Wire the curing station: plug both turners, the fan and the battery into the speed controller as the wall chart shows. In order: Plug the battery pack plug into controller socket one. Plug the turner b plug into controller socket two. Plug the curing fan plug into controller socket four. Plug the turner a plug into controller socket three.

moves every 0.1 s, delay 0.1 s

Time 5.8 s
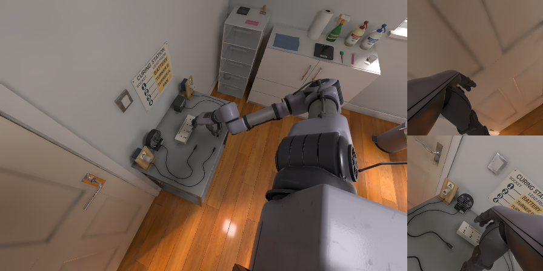C561 R501684359500600500408500538096t515488623i526605624m505606625r484606622l460602603e597600342 L360684179500600500592500462096t515512623i526395624m505394625r484394622l460398603e462642158 E432561

hold
Rm500498500
Rm500481499r501490501l500498501
Rm500456485r504458494l505476507
Rm500444462r505437467l511447495
Ri500499500m500458456r504448447l512439467
Rm500481468r501476456l507460453
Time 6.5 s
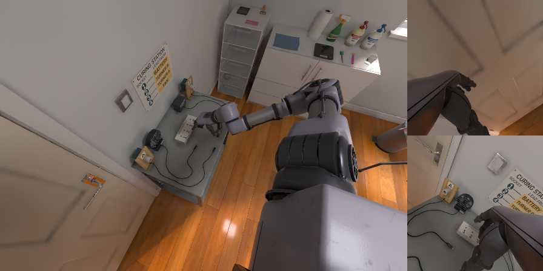C561 R501684359500600500408500538074t515488623i526605625m505548592r489544592l471549599e597600342 L360684179500600500592500462096t515512623i526395624m505394625r484394622l460398603e462642158 E432561

Rr500495478l502488465
Ri500501500m500498493r500499493l499501484
Rm500500495r500500495l500501494
Lm500502500
Rl500500498 Lm500519499r501511501l500502501
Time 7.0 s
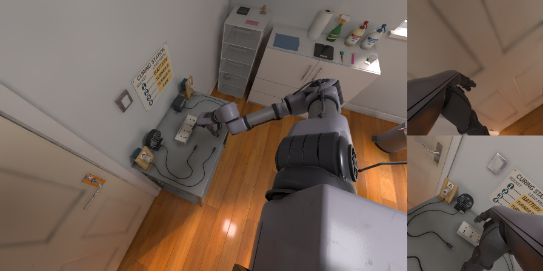C561 R501684359500600500408500538072t515488623i526605624m505543575r489540567l473537560e597600342 L360683179500600500592500462096t515512623i526395624m505394625r484394622l460398603e462642158 E432561

Lm500544485r504542494l505524507
Lm500556462r505563467l511553495
Li500501500m500542456r504552447l512561467
Lm500519468r501524456l507540453
Lr500505478l502512465
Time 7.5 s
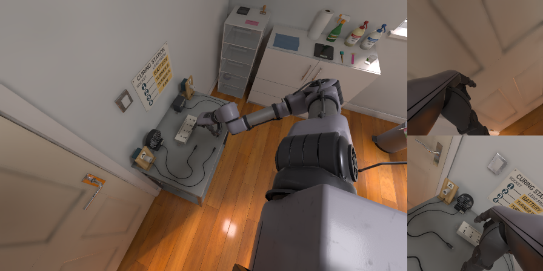C561 R501684359500600500408500538072t515488623i526605625m505544574r489540566l473538560e597600342 L360683179500600500592500462071t515512623i526396625m505456582r489460575l473463577e462642158 E432561

Li500499500m500501493r500501493l499499484
Ri500499500 Li500501501m500500495r500500495l500499494
R496498501500504501500t500503501i500496501 L505497504502499499500t500497501i499508501
R489494501499509502500t500507501i499493501 L512491510504497498500t500493501i499512501r500499498l500500498
R477489496497514504500t500510501i499491501 L522485515507495498500t500490501i499512500
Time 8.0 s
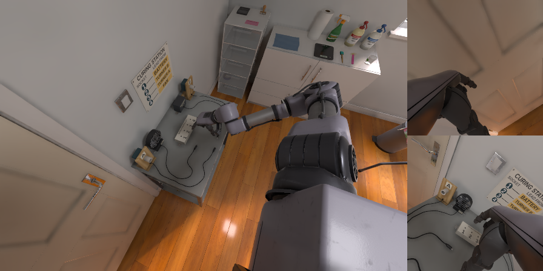C561 R499683360499600499410499544067t515491624i525601625m505544574r489540566l473538560e597604340 L363682181501600503593500464065t515509624i525403626m505456574r489460566l473463560e464643158 E432561

R466484489494518505500t500511500i499490500 L530481520509494497500t500489501i499511496
R459480478490517505500t500510498i499490497 L537477521510493495500t500490498i499510491
R455477472488513505500t500511493i499490492 L540474522511492494500t500489493i499510487
R457475468488508505500t500511489i499490489 L543475520511493494500t500489489i499509488
R459474465488504504500t500511486i499490487 L544475518511493494500t500490486i499510493
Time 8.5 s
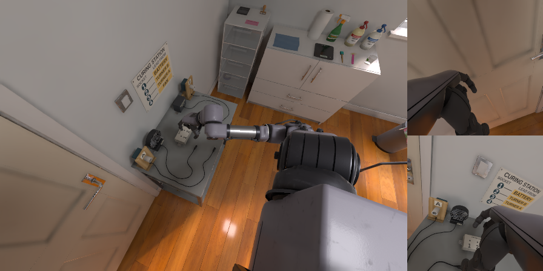C561 R478672348488598483424502565040t515509618i524583619m505544574r489540566l473538560e582637320 L382669193506598521597499476037t515491619i524421613m505456574r489460566l473462560e477649154 E432561

R460471463488500504500t500510490i499491491 L546474517511493494500t500490490i499510497
R463470464489497504500t500510494i499490495 L546473515510493493500t500490494i499510499
R470472469491497504500t500510499i499490499 L541477511509494494500t500489498i499506499
R478478475493497503500t500506500i499495500 L532483507507496495500t500494500i500504500
R487486485496497502500i499495500 L520490504504498496500t500497500i500502500
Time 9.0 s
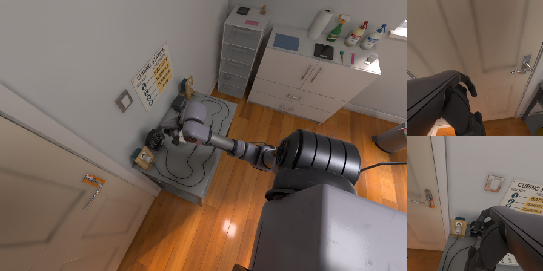C561 R460657330482592465422508562017t515524609i523568610m505544574r489540566l473538560e556651306 L404657200511592537599493488016t515476608i523433609m505456574r489460566l473462560e489651150 E432561

R495494494i500497500
R499499499499500500500 Lt500499500
Rt500502500 L500500500t500497500
Rt500500499i500499500 Lt500499499i500503499
Rt501506498i500493497m500500498r500500498l500500499 Lt500499500i500501500 B499497500
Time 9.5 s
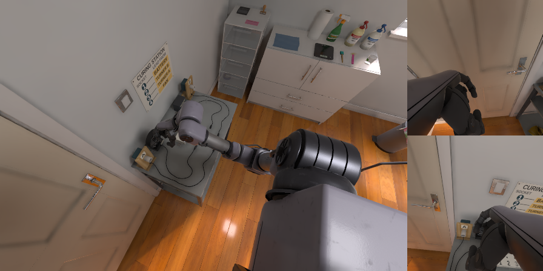C561 R459656328482591463421509561014t516526609i523565610m505544574r489540566l473538560e554651306 L406656201513591539599491488013t515474609i523435610m505456574r489460566l473462560e489651150 E432561

Rt500502500i500499500m500499500r500500499l500500499 Lt500498499i500502499 B497490500
R501500501t500504499i500497498m500500499 Lt500498500i500499500 B493480500
Rt499499501i500504502m500500501r500500501l500500501 B490470500
Ri500503501l500500501 B486461500
Rt500499501 B484452500
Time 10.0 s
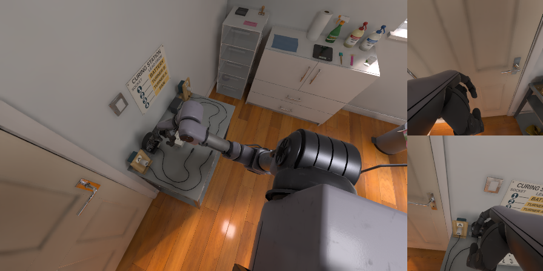C561 R462653329481591463422509561011t515528608i522564609m505543574r489540566l473538560e557648307 L410653201513591539599491488011t516472608i522436609m505456574r489460566l473462560e493648151 E432561

B481446500
B480441500
B478437500
B478435500
B478435500
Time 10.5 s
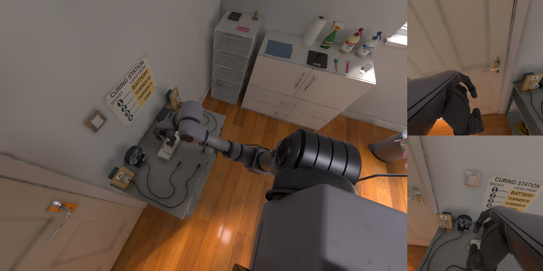C561 R466654332481591463422509562012t516528609i523565610m505544574r489540566l473538560e561649309 L413653204513591539599491488011t516472608i522436609m505456574r489460566l473462560e496649153 E432561

B478437500
B479440500
B481444500
B483451500
B485458500
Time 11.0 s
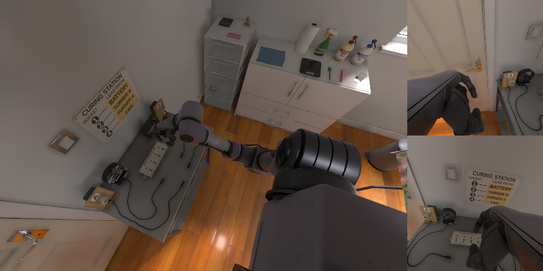C561 R462659332481591464422509562012t516528609i523565610m505544574r489540566l473538560e557654308 L408659205513591539599491487011t516472608i522436609m505456574r489460566l473462560e490655153 E432561

B488465500
B492474500
B495484500
hold
hold
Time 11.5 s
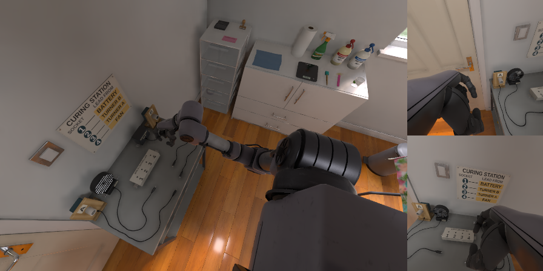C562 R460655325481591464423509563012t516528609i523565610m505544574r489540566l473538560e554651300 L404655199514591538599491486011t516472608i522436609m505456574r489460566l473462560e486651146 E432561

hold
hold
hold
hold
E503500
E518498
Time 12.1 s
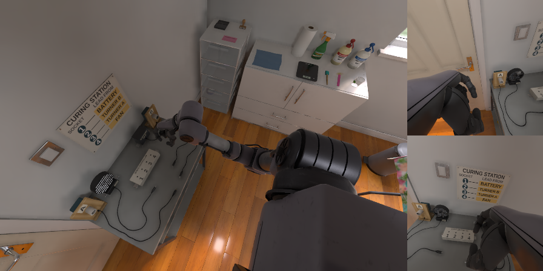C562 R459655325481591464423509563012t516528609i523565610m505544574r489540566l473538560e554651300 L404655199514591538599491486011t516472608i522436609m505456574r489460566l473462560e485651146 E433561

E545495
E578492
E609489
E633487
E645485
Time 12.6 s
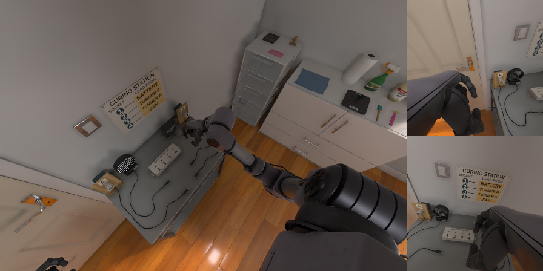C560 R485650330472591470441509580012t516528609i523565610m505544574r489540566l473538560e571645282 L400650221523591534592491462011t516472608i522436609m505456574r489460566l473462560e466645150 E457559

E646485
E636486
E615488
E583492
E548495
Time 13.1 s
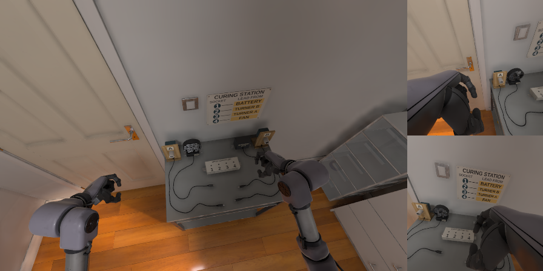C556 R552658318459591497511509599012t516528609i523565610m505544574r489540566l473538560e582653225 L415658296540591509541491409011t516472608i522436609m505456574r489460566l473462560e415653199 E496555

hold
hold
hold
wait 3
R500501500
R500504500e500504500 L500504500e500504500
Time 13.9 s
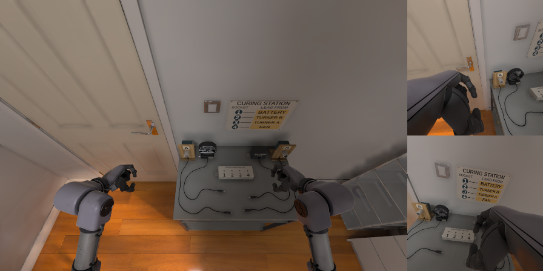C554 R570658308459591503527509596012t516528609i523565610m505544574r489540566l473538560e585654212 L432658309541591503526491404011t516472608i522436609m505456574r489460566l473462560e417654213 E500554

R500509500e500509500 L500509500e500509500
R500514500e500515500 L500515500e500515500
R500519500e500519500 L500519500e500519500
R500524500e499522499 L500524500e501522499
R500527500e498522497 L500527500e502522497
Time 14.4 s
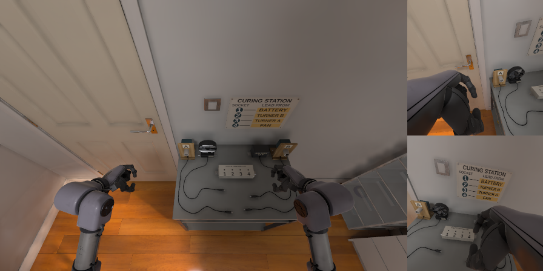C555 R567661308459591503527509596012t516528609i523565610m505544574r489540566l473538560e582658212 L429661309541591503526491404011t516472608i522436609m505456574r489460566l473462560e414658212 E500554

R500524500e499521498 L500524500e501521498
R500522500e500521499 L500522500e500521499
R500520500e500521500 L500520500e500521500
R500520500e500521501 L500519500e500521501
R500519500e500520501 L500519500e500520501
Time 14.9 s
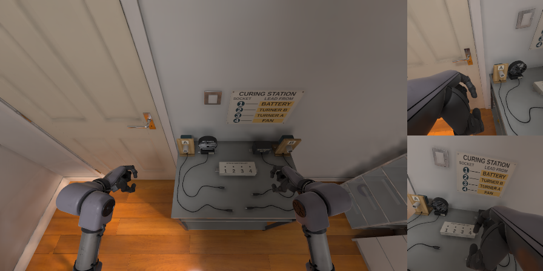C554 R568658307459591503527509596012t516528609i523565610m505544574r489540566l473538560e583652210 L430657307541591503527491404011t516472608i522436609m505456574r489460566l473462560e416652210 E500554

R500519500e501520501 L500520500e500520500
R500520500e500520500 L500520500e500520500
R500521500e500521500 L500521500e500521500
R500521500e500521500 L500521500e500521500
R500521500e500521500 L500521500e500521500
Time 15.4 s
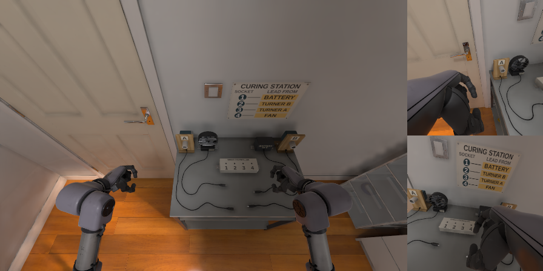C555 R572661305459591503527509596012t516528609i523565610m505544574r489540566l473538560e588656208 L435661305541591503527491404011t516472608i522436609m505456574r489460566l473462560e420656208 E500554

R500521500e500521500 L500521500e500521500
R500521500e500521500 L500521500e500521500
R500520500e501520500 L500520500e500521500
R500520500e501520500 L500519500e500520500
R500520500e500521501 L500520500e500520500
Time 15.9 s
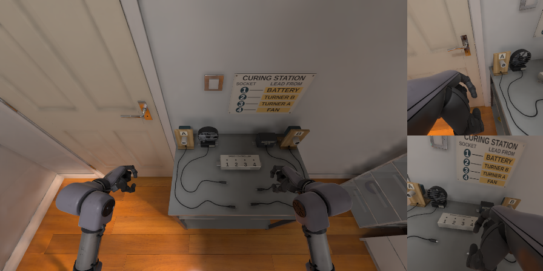C555 R571660302459591503526509596012t516528609i523565610m505544574r489540566l473538560e587655205 L433660301541591503528491404011t516472608i522436609m505456574r489460566l473462560e419656203 E500554

R500518500e501520501 L500518500e499520501
R500514500e502520503 L500514500e498520503
R500509500e502514503 L500509500e498514503
hold
hold
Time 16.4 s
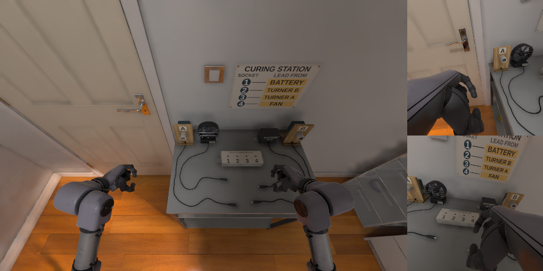C554 R570657305459591503527509596012t516528609i523565610m505544574r489540566l473538560e586653209 L433657305541591503527491404011t516472608i522436609m505456574r489460566l473462560e417653209 E500554

hold
hold
hold
R506509503
R512519507500499500500
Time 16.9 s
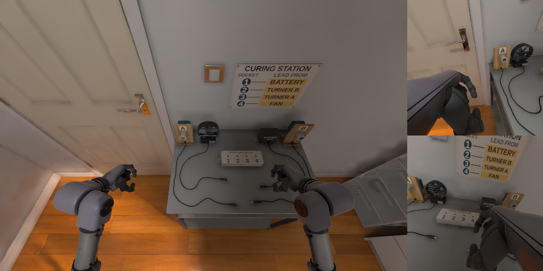C554 R571658306459591503527509596012t516528609i523565610m505544574r489540566l473538560e587652209 L432657305541591503527491404011t516472608i522436609m505456574r489460566l473462560e417652209 E500554

R517529510
R520537513500499500500
R520542513500499500500
R520544512501499500500
R516544509
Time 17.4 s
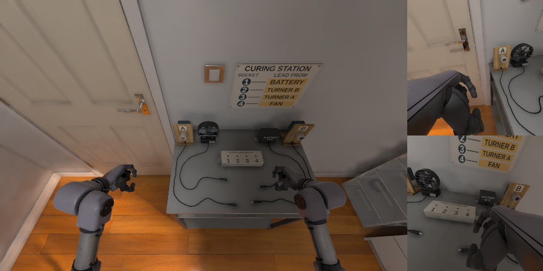C554 R581677312459591502524509597012t516528609i523565610m505544574r489540566l473538560e592650208 L433657305541591503527491404011t516472608i522436609m505456574r489460566l473462560e417652209 E500554

R512539507
R506530504500500499500
R503521502
R501511501
hold
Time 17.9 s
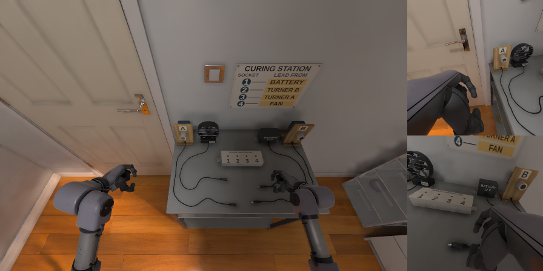C554 R585692314459591501524509597012t516528609i523565610m505544574r489540566l473538560e590651209 L433657305541591503527491404011t516472608i522436609m505456574r489460566l473462560e417652209 E500554

hold
hold
R493503500500499500500
R486507500500498500500
R483512500500498501500
R486516500500498500500
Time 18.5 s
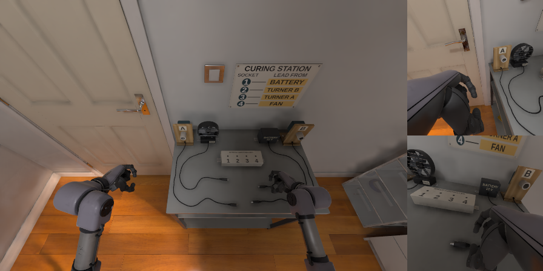C554 R581694314459591501522509597012t516528609i523565610m505544574r489540566l473538560e585653209 L432657305541591503527491404011t516472608i522436609m505456574r489460566l473462560e417652209 E500554

R491517500
R494516500
R497512500
R499509499
hold
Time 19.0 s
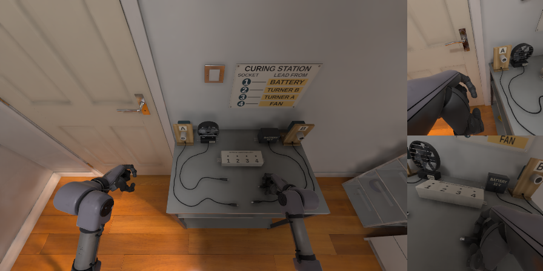C554 R577701314459591500521509597012t516528609i523565610m505544574r489540566l473538560e580654209 L433657305541591503527491404011t516472608i522436609m505456574r489460566l473462560e417652209 E500554

R501502500
hold
hold
R500501500
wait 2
Rt500505500i500497500
Rt500506500i500495500
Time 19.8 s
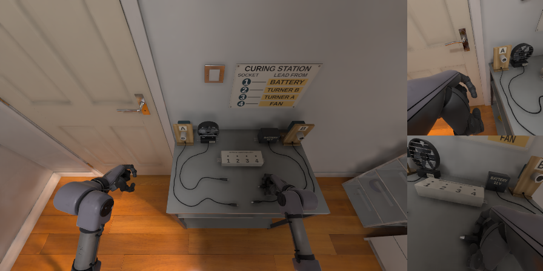C554 R577702314459591500521509597011t516529609i522565609m505544574r489540566l473538560e580654210 L433657305541591503527491404011t516472608i522436609m505456574r489460566l473462560e417652209 E500554

hold
Ri500495500
Ri499495500
Rt499501500
Rt499498500i500499500
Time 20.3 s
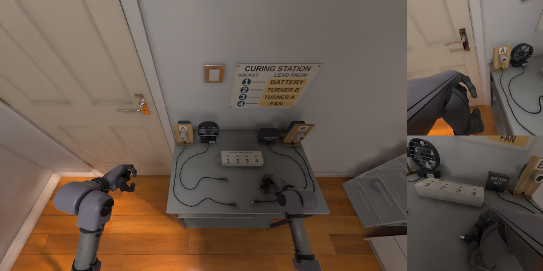C554 R577702314459591500521509597002t516533608i522558610m505544574r489540566l473538560e580654210 L433657305541591503527491404011t516472608i522436609m505456574r489460566l473462560e417652209 E500554

Rt500504497i499495496m500500499r500500499l500500499
Rt501511494i499490493m500500497r500500497l500500497
Rt502515492i499487491
Rt502510496i499492496m500500497r500500497
R500500500t502506499i500495499m500500497r500500497l500500498
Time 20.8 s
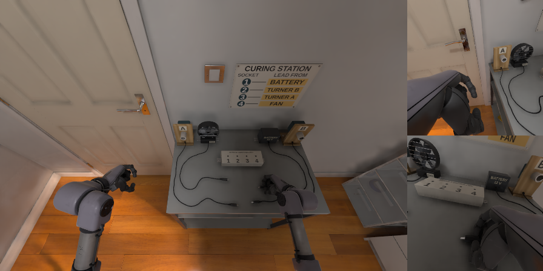C554 R577702314459591500521509597000t515535607i522556608m505544571r489540563l473538557e580654210 L433657305541591503527491404011t516472608i522436609m505456574r489460566l473462560e417652209 E500554

Rm500500497l500500498
Rt502506498m500500497r500500497l500500498
Ri500494497m500500497r500501497l500500498
R499497500501498500500m500500497l500501498
R498490502503495498500m500500497r500501497l500501498
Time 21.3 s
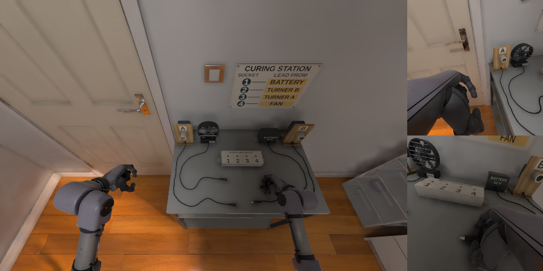C554 R577702314459591500520508598000t515535608i522556609m505544566r488541559l473538554e580654209 L433657305541591503527491404011t516472608i522436609m505456574r489460566l473462560e417652209 E500554

R496483505506492495500m500500497r500501498l500501498
R493480508508489493500m500501498l500501498
R489479510510485492500
R486478513512482491500m500501499r500501499l500501499
R482480515513481489500
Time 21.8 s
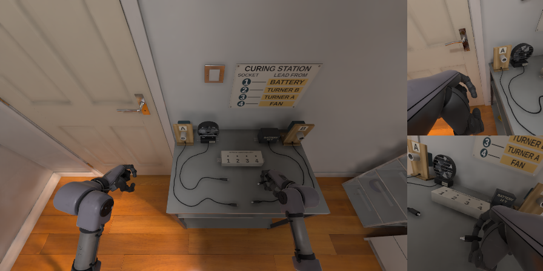C554 R573692319471595507496491600001t515535608i522556609m505545563r488542556l472539551e579654211 L433657305541591503527491404011t516472608i522436609m505456574r489460566l473462560e417652209 E500554

R479482516514480488500
R478484516514479488500t502508497i499492496
R478485516514479488500t502509496i499491495
R476486516514478488500t503511495i499489494
R475489514514478488500t503513494i499488493
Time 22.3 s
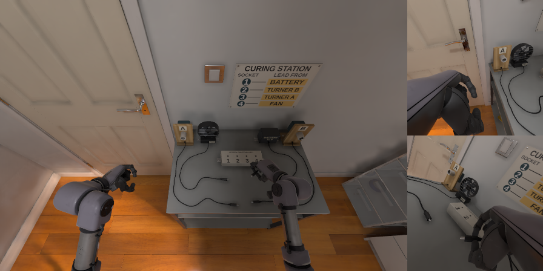C554 R562683328487596524456473585001t515535608i522556609m505545563r488543556l472540551e570655218 L433657305541591503527491404011t516472608i522436609m505456574r489460566l473462560e417652209 E500554

R475490514514478488500t503514493i499487492
R476491513514479488500t503515492i499487491
R474491513515478488500t504517492i499485491
R473492513515478488500
R474493512514479488500
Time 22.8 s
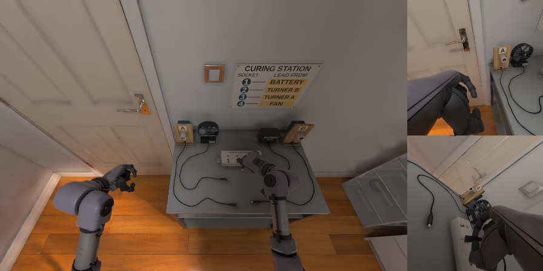C554 R548678336494589546420468551000t515535608i522555609m505545563r488543556l472540551e562654225 L433657305541591503527491404011t516472608i522436609m505456574r489460566l473462560e417652209 E500554

R474494512514479489500
R476496510512481490500
R479496509511484491500
R483497506508487493500
R488498505506491495500t504512494i499489493r500501500
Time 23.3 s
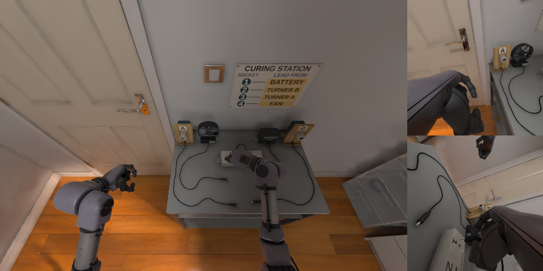C554 R536675342492578562404477516000t515535608i522555609m505545563r488543556l472540551e555652232 L433657305541591503527491404011t516472608i522436609m505456574r489460566l473462560e417652209 E500554

R493499503504495497500t503507496i499493496l500501499
hold
R500500500500499500500
hold
hold
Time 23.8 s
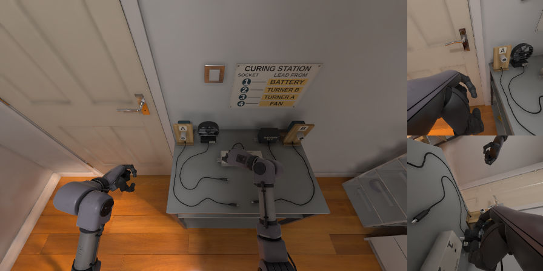C554 R534675343490576564403479511001t515534608i522555609m505545563r488543556l472541550e554652233 L433657305541591503527491404011t516472608i522436609m505456574r489460566l473462560e417652209 E500554

hold
R500501503504501501500
R500503506509501502500
R500505509513500503500
R500505511516500504500
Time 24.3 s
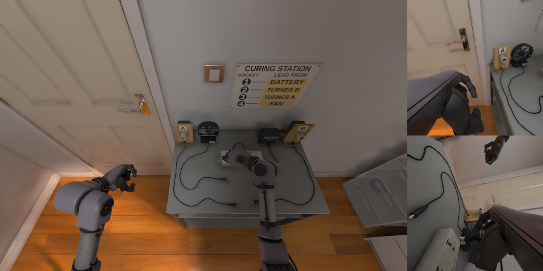C554 R534676345489568572404475509001t515534608i522555609m505545563r488543556l472541550e556652231 L433657305541591503527491404011t516472608i522436609m505456574r489460566l473462560e417652209 E500554

R501507512518501505500t503509496l500500501
R501509512518501505500t503511496i499491495
R500510511516501504500t503513495i499489494
R500510511514501503500t503514493i499488492
R500511509510501503500t503513494i499489493
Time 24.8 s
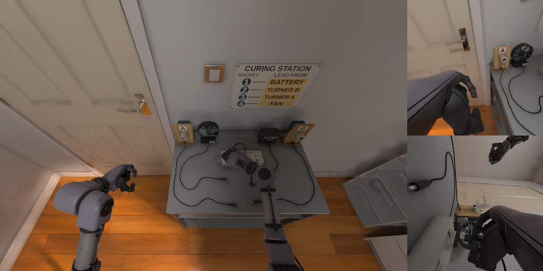C554 R534679352486543589406466501000t516535608i522556609m505545563r488543556l472541551e561652231 L433657305541591503527491404011t516472608i522436609m505456574r489460566l473462560e417652209 E500554

R501510506507500502500t502508496i499493496
R501506503
R500502501501500500500t503508496
hold
hold
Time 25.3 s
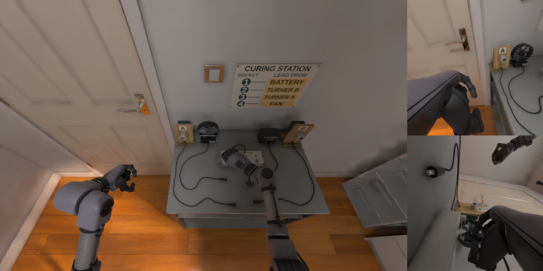C554 R534682354486537592407465500001t516535608i522556609m505545563r488543556l472541551e563652233 L433657305541591503527491404011t516472608i522436609m505456574r489460566l473462560e417652209 E500554

hold
R499501500500500496500
R498503499500500493500
R498505499500500495500
R500505499500500499500
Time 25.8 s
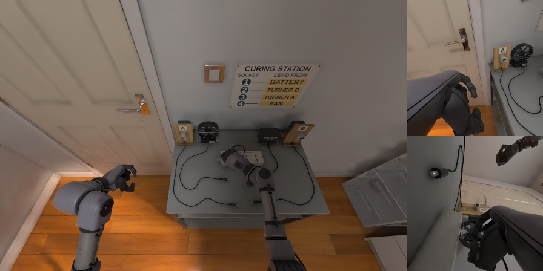C554 R534683354488538592404471500001t516535608i522556609m505545563r488543556l472541551e561652232 L432657305541591503527491404011t516472608i522436609m505456574r489460566l473462560e417652209 E500554

R502504499
R501504498500500501500t502509496i499492496
R500504498t502511495i499490494
Rt503512494i499489493
Rt504514493i499487492
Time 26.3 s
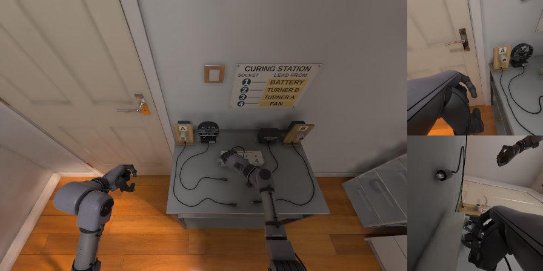C554 R534684354488537592405470499000t515535608i522556609m505545563r488543556l472541551e561652232 L433657305541591503527491404011t516472608i522436609m505456574r489460566l473462560e417652209 E500554

Rt504515493i499486492
R501503499t505517491i499485490
R502504498499500501500
R503506498499500502500
R503508498
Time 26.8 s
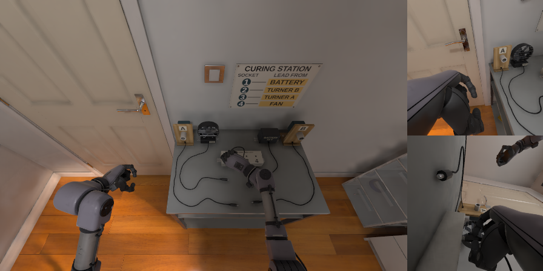C554 R534685353487537592405468500000t515535608i522556609m505545563r488543556l472541551e562652232 L433657305541591503527491404011t516472608i522436609m505456574r489460566l473462560e417652209 E500554

R502509497
R501511497500500500500
R501512497
R502512497
R502513496
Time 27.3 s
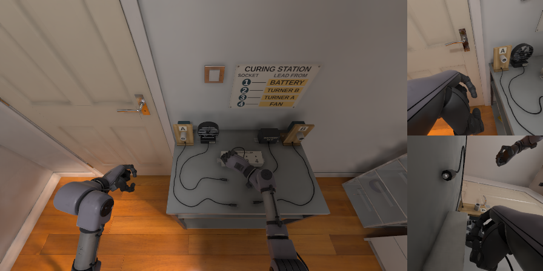C554 R534686354487536592406467499000t513537607i522556609m505545563r488543556l472541551e563652233 L433657306541591503527491404011t516472608i522436609m505456574r489460566l473462560e417652209 E500554

Rt505514493
R502509496
hold
hold
R501506497
R501503498
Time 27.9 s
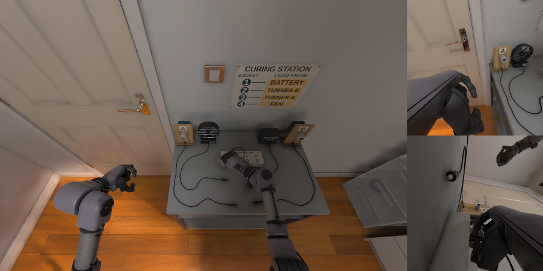C554 R534687354487537592406467499000t512537607i522556609m505545563r488543556l472541551e563651233 L433657306541591503527491404011t516472608i522436609m505456574r489460566l473462560e417652209 E500554

R500500500
R500497501
R500497500
Rt505513494i499486492
Rt505514493i499485491
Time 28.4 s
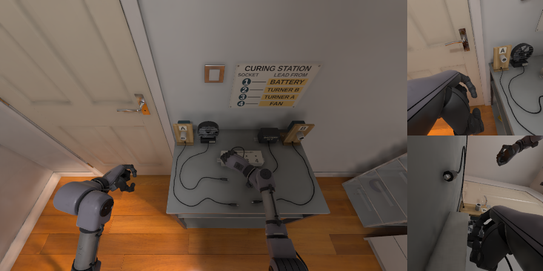C554 R534686354487537592405468500000t513536608i522556609m505545563r488543556l472541551e562651233 L433657305541591503527491404011t516472608i522436609m505456574r489460566l473462560e417652209 E500554

Rt505515492i499484490
Rt503512494i499488493
Rt501504498i500496498
Rt500499500i500501500
hold
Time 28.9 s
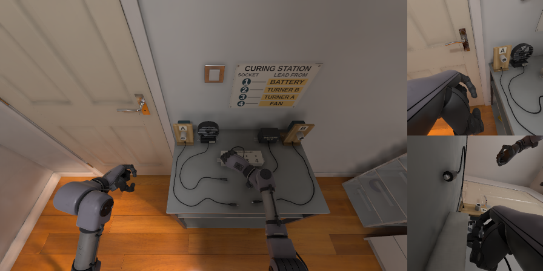C554 R534686354487537592405467500001t513535608i522556610m505545563r488543556l472541551e562651233 L433657305541591503527491404011t516472608i522436609m505456574r489460566l473462560e417652209 E500554

Rt500499500i500501500
Ri500501499
Rt500497499i500503499
Rt501495500i501506499m500499503r500499503l500499502
Rt502495500m500499506r500497506l501498505
Rt502498500i500502500r500497506l501498506
